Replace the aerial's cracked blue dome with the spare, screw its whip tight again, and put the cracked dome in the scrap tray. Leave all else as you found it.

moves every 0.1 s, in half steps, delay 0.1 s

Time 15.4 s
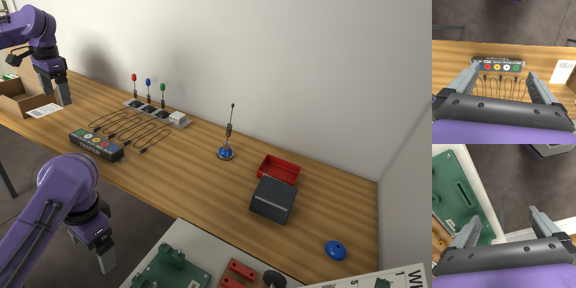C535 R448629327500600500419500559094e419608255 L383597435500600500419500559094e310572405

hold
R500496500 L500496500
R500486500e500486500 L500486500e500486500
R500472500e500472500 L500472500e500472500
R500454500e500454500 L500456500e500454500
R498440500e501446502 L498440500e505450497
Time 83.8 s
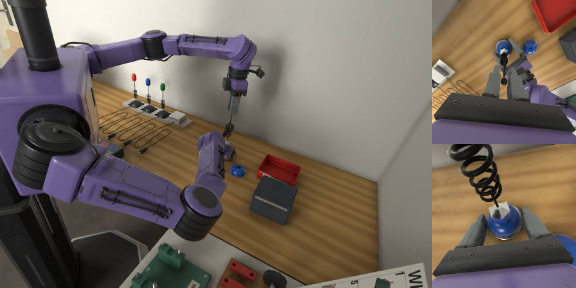C535 R526652457533564569590500457071e500602336 L526604455500600500543500410019e451560491

L500500500500334500500
L500498500500334500500e491460493
L500498500500334500500
L501500502500334500500
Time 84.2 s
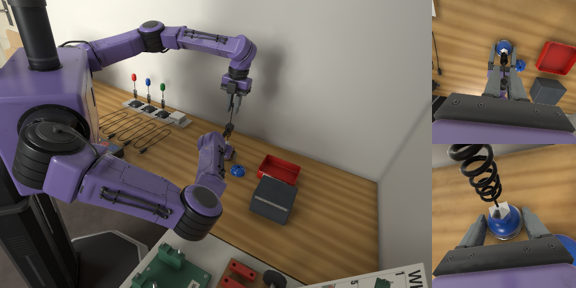C535 R526652457533564569590500457071e500602336 L526604455500600500593500464019e449555490

L501500502500334500500e492458484
L499500503500334500500
L499498503500336500500e493460479
L500498500500336500500
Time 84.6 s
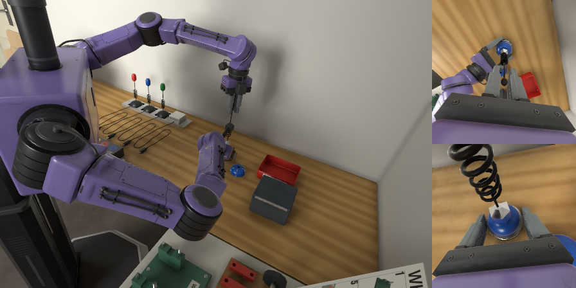C535 R526652457533564569590500457071e500602336 L526604455500600500587500549019e448548488

L500498500500334500500e492462473
L500498500500334500500
L501500502500334500500
L501500502500334500500e492464467
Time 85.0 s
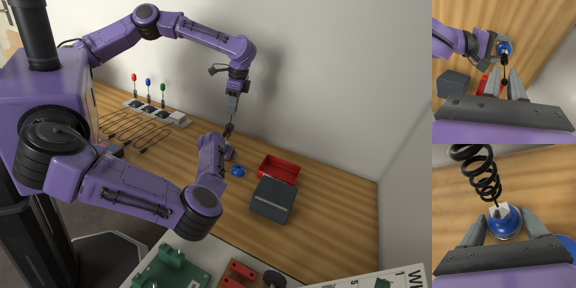C535 R526652457533564569590500457071e500602336 L525604455500600500518500598019e447542484

L501500502500334500500
L500498500500336500500
L500498500500336500500e495470462
L500498500500336500500
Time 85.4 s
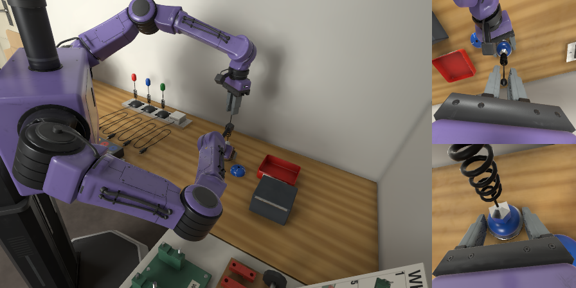C535 R526652457533564569590500457071e500602336 L526604455500600500436500577019e446536478

L501500502500334500500
L501500502500334500500
L501498502499334498500e494476453
L500498500499342498500
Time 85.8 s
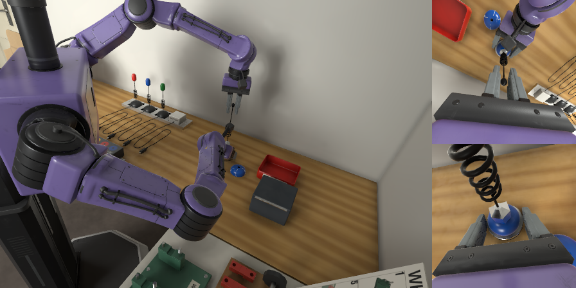C535 R526652457533564569590500457071e500602336 L526604455500600500401500490019e445531469

L498500501500384500500
L500500500500430500500
hold
hold
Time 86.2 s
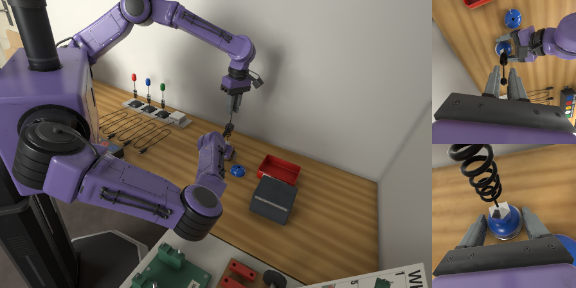C535 R526652457533564569590500457071e500602336 L525604455500600500417500444019e445529465

hold
hold
L498500501500550500481
L498500501500598500500e501510533
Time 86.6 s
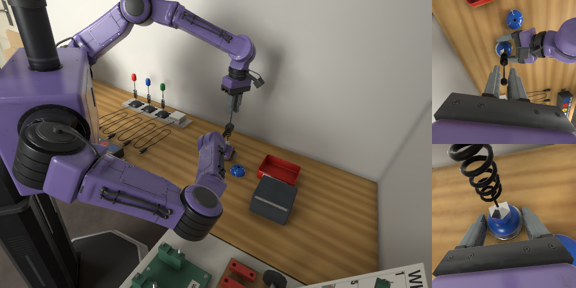C535 R526652457533564569590500457071e500602336 L526604455500600500419500442019e445529465

L498500501500640500500
L500500500500656500500
L500500500500662500500e506526551
L500500500500664500500
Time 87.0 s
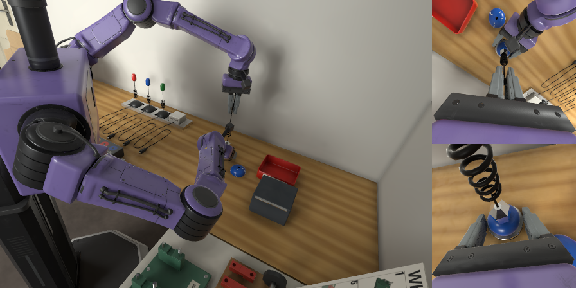C535 R526652457533564569590500457071e500602336 L526604455500600500400500507010e445531470

L500500500500666500500
L500500500500666500500e506534547
L498500501500666500500
L498500501498664501500
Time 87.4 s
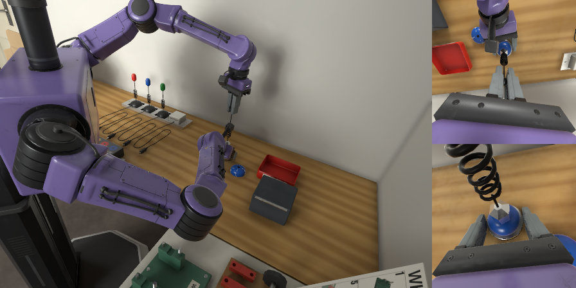C535 R526652457533564569590500457071e500602336 L526604455500600501450500587010e446536479

L498500501498664501500e508540540
L500500500498664501500
L500500500500666500500
L500500500500666500500e508542529
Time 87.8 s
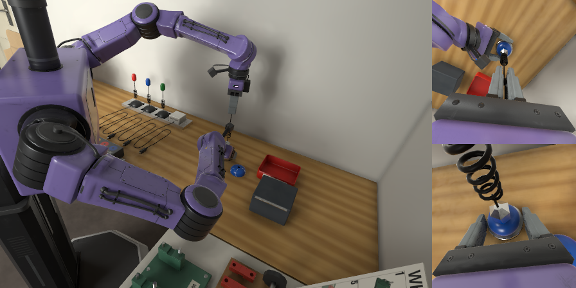C535 R526652457533564569590500457071e500602336 L526604455500600500524500597010e447541483

L500500500500666500500
L498500501500666500500e508546527
L498500501500666500500
L500500500500666500500e507546521
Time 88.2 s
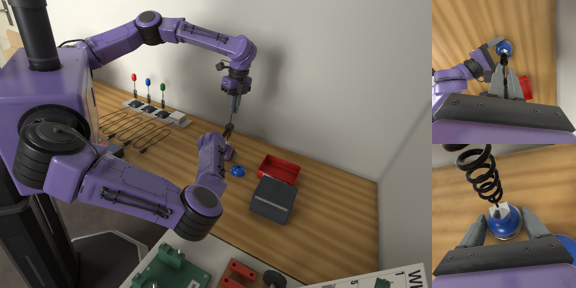C535 R526652457533564569590500457071e500602336 L526604455500600500594500533010e448549488

L500500500500664500500
L500500500500664500500e508548516
L500500500500664500500
L500500500500666500500
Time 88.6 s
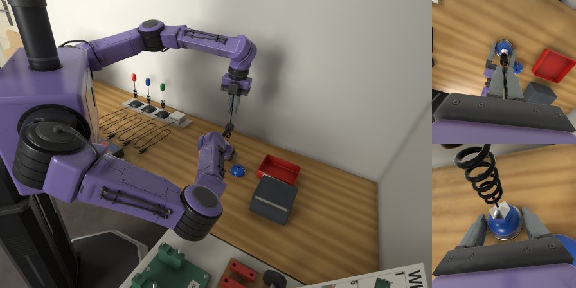C535 R526652457533564569590500457071e500602336 L526604455500600500591500459010e449554490

L500500500498666501500e505546509
L500500500498666501500
L500500500498666501500e508550504
L500500500500666500500
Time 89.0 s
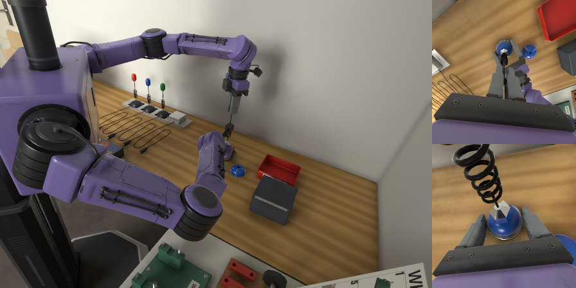C535 R526652457533564569590500457071e500602336 L526604455500600500516500401010e451562491

L497500499500666500500e508550499
L498500501500666500500
L500500500500664500500
L500500500498656501500e509542490
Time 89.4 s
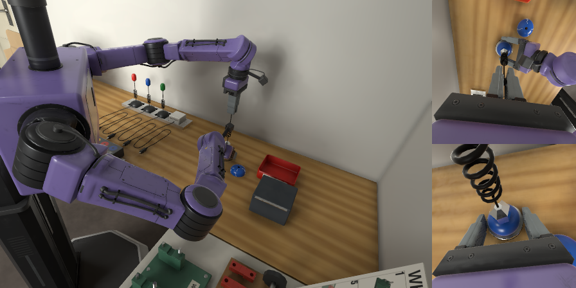C535 R526652457533564569590500457071e500602336 L526604455500600501443500418010e452568491

L500500500500616500500
L500500500498570501500
hold
hold
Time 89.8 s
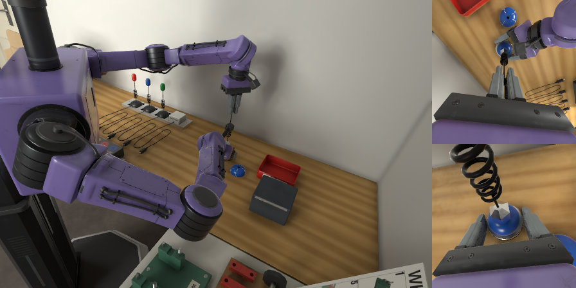C535 R526652457533564569590500457071e500602336 L526605455500600500407500464010e453573490

hold
hold
L497500499500452500510
L497500499500404500509e494476508
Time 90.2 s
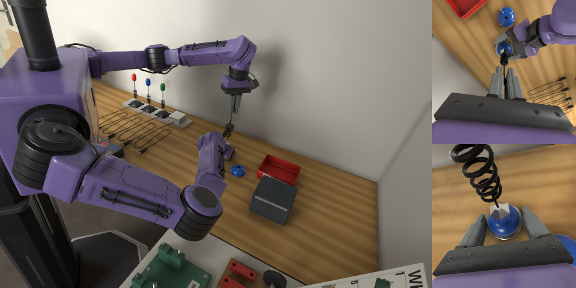C535 R526652457533564569590500457071e500602336 L526605455500600500406500466013e453573490

L500498500500364500500
L500500500500348500500e492462507
L501500502500342500500
L501500502500340500500e489462506
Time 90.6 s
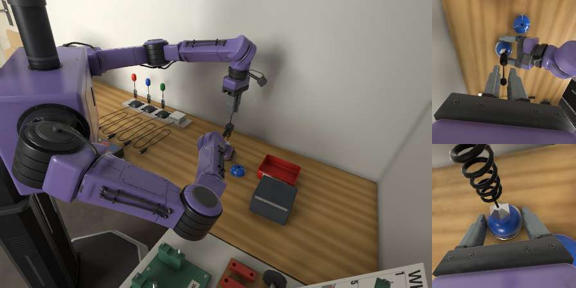C535 R526652457533564569590500457071e500602336 L526605455500600500456500410019e452567491

L501500502500338500500
L500498500500338500500
L500498500500338500500e490456497
L500498500500338500500
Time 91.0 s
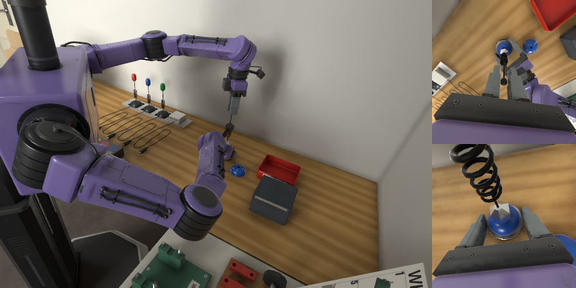C535 R526652457533564569590500457071e500602336 L526605455500600500539500408019e451560491

L500500500500338500500e492462494
L500500500500338500500
L500500500500338500500
L500498500500338500500e492458488
